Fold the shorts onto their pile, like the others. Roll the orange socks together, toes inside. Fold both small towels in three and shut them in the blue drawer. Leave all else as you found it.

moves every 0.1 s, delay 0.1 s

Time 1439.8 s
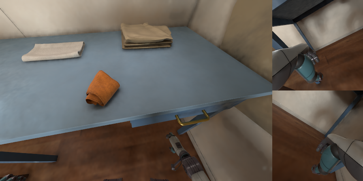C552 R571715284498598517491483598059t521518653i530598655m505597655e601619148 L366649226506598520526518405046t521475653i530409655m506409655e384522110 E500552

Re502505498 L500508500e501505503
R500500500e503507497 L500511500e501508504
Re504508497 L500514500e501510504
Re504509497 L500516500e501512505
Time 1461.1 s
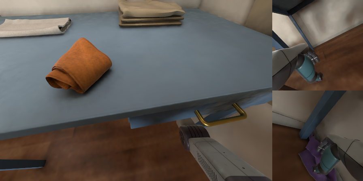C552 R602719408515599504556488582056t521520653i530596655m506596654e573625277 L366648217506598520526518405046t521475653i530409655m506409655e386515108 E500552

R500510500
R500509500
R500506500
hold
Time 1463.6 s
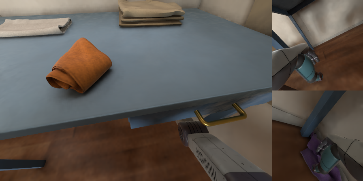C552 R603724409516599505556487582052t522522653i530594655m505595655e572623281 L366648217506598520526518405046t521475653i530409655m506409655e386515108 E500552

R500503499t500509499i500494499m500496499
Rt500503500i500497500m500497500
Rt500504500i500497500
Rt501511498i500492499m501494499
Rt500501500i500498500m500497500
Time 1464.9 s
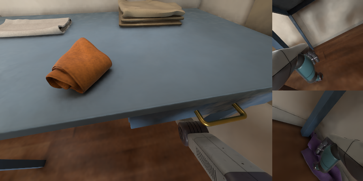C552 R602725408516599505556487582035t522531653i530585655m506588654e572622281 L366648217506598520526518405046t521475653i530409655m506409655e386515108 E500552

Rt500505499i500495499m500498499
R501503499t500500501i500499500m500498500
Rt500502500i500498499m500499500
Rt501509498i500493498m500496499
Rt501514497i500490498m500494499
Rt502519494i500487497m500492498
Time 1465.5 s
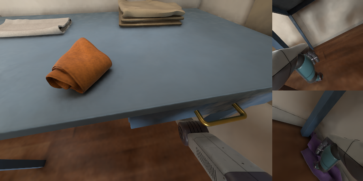C552 R602725409516599505556487582032t522532653i530583654m506587654e572622281 L366648217506598520526518405046t521475653i530409655m506409655e386515108 E500552

R500503499t501517495i500488497m500493499
Rt501512496i500490497m500494498
R500503499t500504499i500495499m500496499
Rt499498502i500499501m500498501
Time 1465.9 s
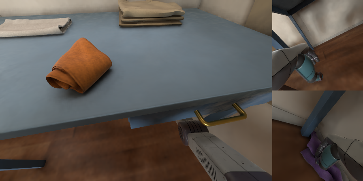C552 R603725409516599504556487582000t523554647i530569651m506579652e572622282 L366648217506598520526518405046t521475653i530409655m506409655e386515108 E500552

Rt499494503i500502502m500500502
R501503499t499493503i500502501
Rt499494503i500502501
Rt499495502
R500503499t500495502i500503502m500500501
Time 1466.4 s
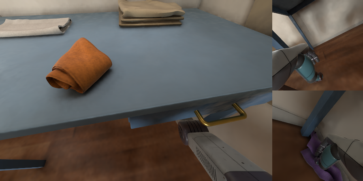C552 R603725409515599504556488582007t522546651i530571653m506577653e572622282 L366648217506598520526518405046t521475653i530409655m506409655e386515108 E500552

Rt500496502i500503502
Rm500497501
Rt500503499i500499499m500500501
Rt501512497i500494498m500497499
R500503499t501519494i500489496m500495498
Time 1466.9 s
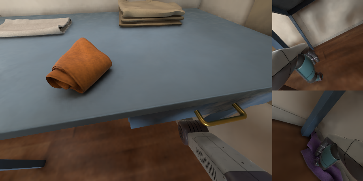C552 R603726409515599504556488582012t522542653i530573654m506577655e572622282 L366648217506598520526518405046t521475653i530409655m506409655e386515108 E500552

Rt502522492i499485495m500493497
hold
R500502499m500496498
R501503499t503511496i500490496
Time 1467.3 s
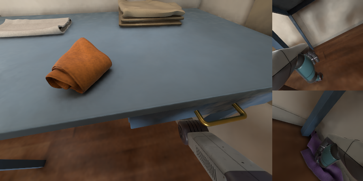C552 R603726408515599504556488582000t521556649i529568653m506571652e572621282 L366648217506598520526518405046t521475653i530409655m506409655e386515108 E500552

Rt502509497i500491497m500499500
Rt502507498
R500503499t502506498i500493498m500500501
Rt502504499i500494498
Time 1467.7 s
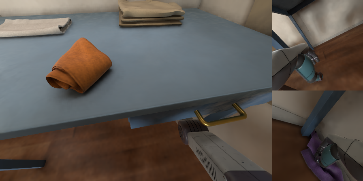C552 R603726409515599504556488582000t521555650i529567653m506570652e572621283 L366648217506598520526518405046t521475653i530409655m506409655e386515108 E500552

Rt502503499i500496499m500501501
Rt502501500i500497499
Rt501499500i500498499m500502501
R501504499t502506498i500494498m500499500
Rt503515494i500489496m500497499
R500503499t503518493i500487495m500496499
hold
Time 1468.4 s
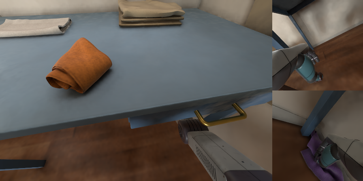C552 R603726409516599504556487582000t521554650i530566653m506570652e572621283 L366648217506598520526518405046t521475653i530409655m506409655e386515108 E500552

Rm500497499
Ri499487495
Rt504516493
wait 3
R497503496
R493503492
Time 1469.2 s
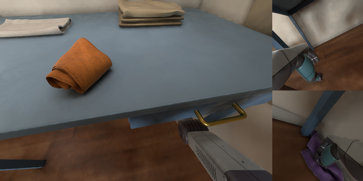C552 R603726409516599504556488582000t521556650i531566653m506567651e572621283 L366648217506598520526518405046t521475653i530409655m506409655e386515108 E500552

R489504487i498486494
R487503484
R486504482
R485504481
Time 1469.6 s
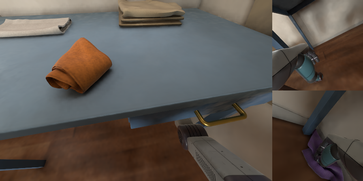C552 R599726405515599504556488582000t520556650i530567654m506567651e572626276 L366648217506598520526518405046t521475653i530409655m506409655e386515108 E500552

R484505479
R482505477
R481506475499499501500
R480506473499498502500
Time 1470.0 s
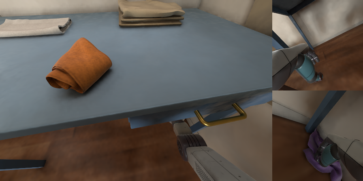C552 R594727397515599505556487582000t520556650i529567654m506567652e570633265 L366648217506598520526518405046t521475653i530409655m506409655e386515108 E500552

R479507470499498502500
R478508468499497502500
R477508467499497502500
R477508466499496502500
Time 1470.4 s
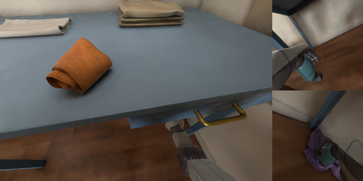C552 R586727387513599506554488583000t520556650i529567654m506567652e569639252 L366648217506598520526518405046t521475653i530409655m506409655e386515108 E500552

R477508466499496503500t504515494
R478509466499496503500
R479508466499497503500
R480508465499497502500t504515494m501497499
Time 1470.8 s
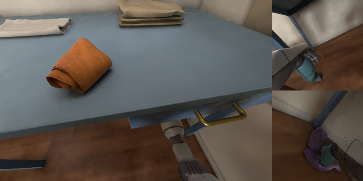C552 R578727376511599507550488586000t520557650i529568654m506568652e568644238 L366648217506598520526518405046t521475653i530409655m506409655e386515108 E500552

R481508465498497502500
R481508465498496503500
R481509465498496503500
R482508465498495502500m500497499
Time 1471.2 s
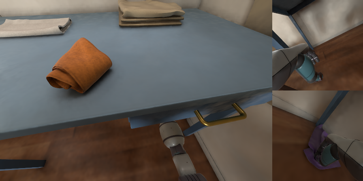C552 R570727364508599508546489588000t520558650i529568654m506568652e567646224 L366648217506598520526518405046t521475653i530409655m506409655e386515108 E500552

R483508464498495502500
R484508464498496503500
R484507464497496503500
R484507464497495503500
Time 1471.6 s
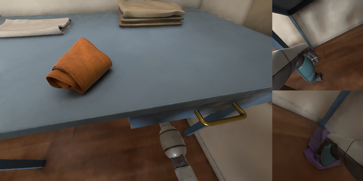C552 R565727353506599508541490590000t520558650i529569654m506568652e568647211 L366648217506598520526518405046t521475653i530409655m506409655e386515108 E500552

R487507470
R493507481498498501500
R497507492498499501500
hold
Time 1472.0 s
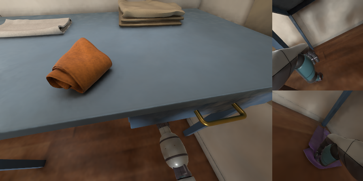C552 R559727341503600508537492593000t520558650i529568654m506568652e569646202 L366648217506598520526518405046t521475653i530409655m506409655e386515108 E500552

R499507496
R499506496
R498500495e513498501
R498494495e524496502
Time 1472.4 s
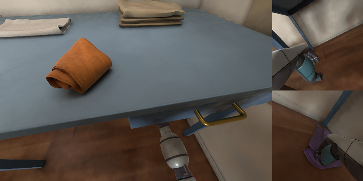C552 R559727341503600507536492593000t520558650i529568654m506567652e569646202 L366648217506598520526518405046t521475653i530409655m506409655e386515108 E500552

R499488495498500500500
R500484497i500484494m500497499
R499482497
R499482498
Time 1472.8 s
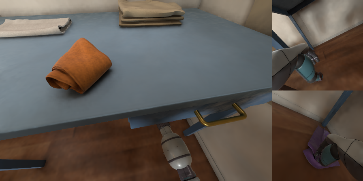C552 R559723339503600506537494593000t520558650i530568654m506567652e576645201 L366648217506598520526518405046t521475653i530409655m506409655e386515108 E500552

R499482498t504516494i499484494m500497499
R499483498t504516493
R500489499i498484493m500497499
Rt504517493m500496499
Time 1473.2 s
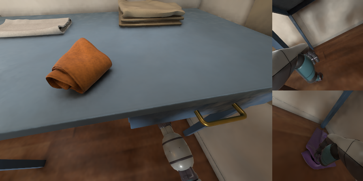C552 R558716338502600506537494593000t520557650i531567654m506567652e577645199 L366648217506598520526518405046t521475653i530409655m506409655e386515108 E500552

R500500500i498484493
R500500500
R500497507t503512494i500488495m500499499
R500493517500499500500t502501498i500495498m500500501
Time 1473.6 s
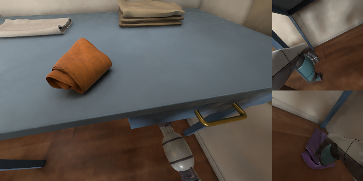C552 R558715338502600505537494593000t520557651i531566654m506566653e577645199 L366648217506598520526518405046t521475653i530409655m506409655e386515108 E500552

R501491525499499501500t501488502i500505501m500505502
R501491526498499501500t500488502i500505501m500503502
R502493526t500487502i501508501m500506501
R502494525498499501500t500494501i499503500m500502500
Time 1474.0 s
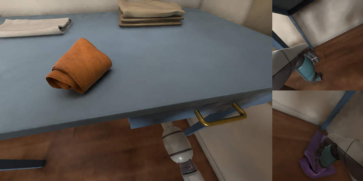C552 R558711347502600504535496593003t520547652i531570655m506570654e577645207 L366648217506598520526518405046t521475653i530409655m506409655e386515108 E500552

R502495525t500495501i499505500m500505500
R502497525t501498501i499502500m500502500
R502499524499500500500t501496500i500505500m500505500e502498525
R504501524499499500500t501499500i500501500m500501500
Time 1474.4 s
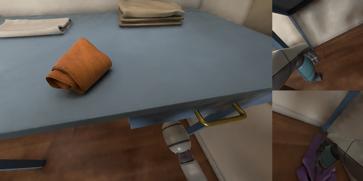C552 R559710357501600502535498594013t520541653i531575655m506574654e577645218 L366648217506598520526518405046t521475653i530409655m506409655e386515108 E500552

R505502524t500497500i499503500m500504500
R504504523499499501500t500499500i499500499m500501500
R504504523t500496500i499504499m500505500
R505506523t500499500i500501500m500501500
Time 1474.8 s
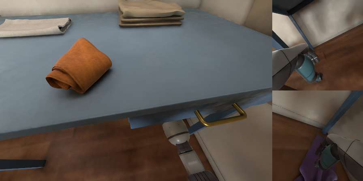C552 R561711365500600500534500594018t521539653i530577655m506577654e578644228 L366648217506598520526518405046t521475653i530409655m506409655e386515108 E500552

R505508522t500496500i500504500m500504500
R505510522t501494500i500506500m500506500
R504507516500499500500t501491500i500509500m500509500
R502504507t500489500i500511500m500511500
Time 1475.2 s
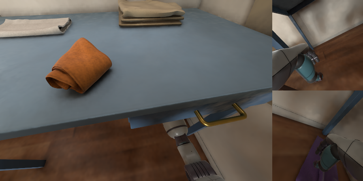C552 R563714376500600500534500594029t521533653i530583654m505583654e576642237 L366648217506598520526518405046t521475653i530409655m506409655e386515108 E500552

R501500501t500489500i500511500m500511500
Rt500488500i500511500m500511500
Rt500488500i500511500m500511500
Rt500488500i500511500m500511500
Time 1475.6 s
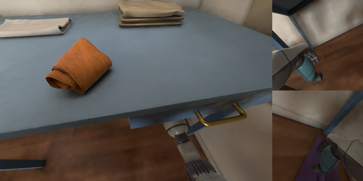C552 R563715376500600500533500594053t521522653i530595654m505595654e576642239 L366648217506598520526518405046t521475653i530409655m506409655e386515108 E500552

Rt500488500i500511500m500511500
Rt500489500i500511500m500511500
Rt500491500i500509500m500509500
hold
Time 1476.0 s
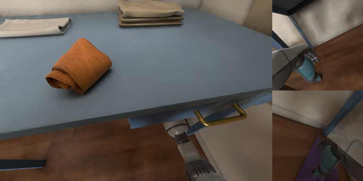C552 R563715376500600500533500594084t521506653i530611655m505610655e576642239 L366648217506598520526518405046t521475653i530409655m506409655e386515108 E500552

hold
hold
hold
R505502519501501500500t500502500i500499500e501494518
R510504536t500506501i500497501m500499500e510486538
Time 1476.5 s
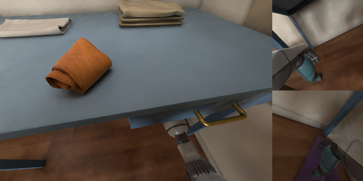C552 R563715377500600500533500594092t521502653i530614654m505614654e576642239 L366648217506598520526518405046t521475653i530409655m506409655e386515108 E500552

R513504545501502499500t500503500i500498500e509482547
R512506538t500503500i500498500
R509507530501501500500t501507500i500495500m501497500
R508509524t500501500i500499500
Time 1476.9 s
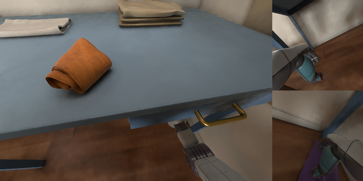C552 R568717393501600501535499594086t521506653i530611655m505613655e578636255 L366648217506598520526518405046t521475653i530409655m506409655e386515108 E500552

R506512516t500503500i500498500m500498500
R504513512501500500500t500497500m500498500
R503515507
R502516505
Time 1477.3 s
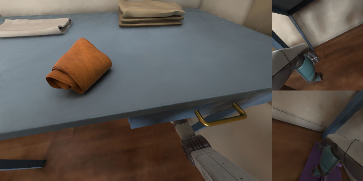C552 R570722399500600501535499594081t521509653i530609655m506610655e576632264 L366648217506598520526518405046t521475653i530409655m506409655e386515108 E500552

R502511502
hold
hold
hold
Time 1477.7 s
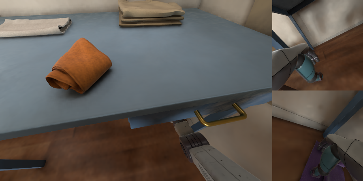C552 R571725400500600502535498594082t522507653i530609655m506610655e574631267 L366648217506598520526518405046t521475653i530409655m506409655e386515108 E500552

hold
R500502500
R500504500
R500506500
R500506500
